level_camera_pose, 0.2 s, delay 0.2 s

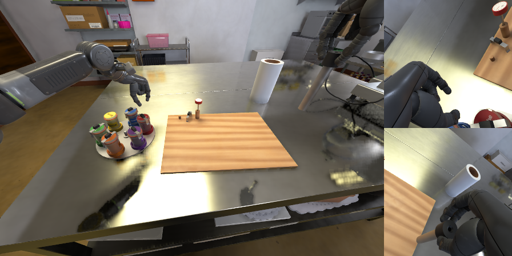R 306 71 323, -1 100 0, 0 0 100, 23, tips 14 28 124, 24 64 125, 5 67 125, -10 43 56, -22 42 51. L -208 286 511, 1 100 2, -46 2 -89, 17, tips 15 -25 124, 15 -70 126, 7 -43 71, -10 -40 63, -22 -40 58. Base. Head 0 30. Camera 413, 0 65 76, 100 0 0
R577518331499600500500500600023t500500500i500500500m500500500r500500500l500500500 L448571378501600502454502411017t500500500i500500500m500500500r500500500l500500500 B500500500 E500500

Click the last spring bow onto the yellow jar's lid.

R577517330500600500500500600008t500520494i498495498m501487494l501500500 L472577382500600501462501407017m500499503r500500502l500500501 E500499
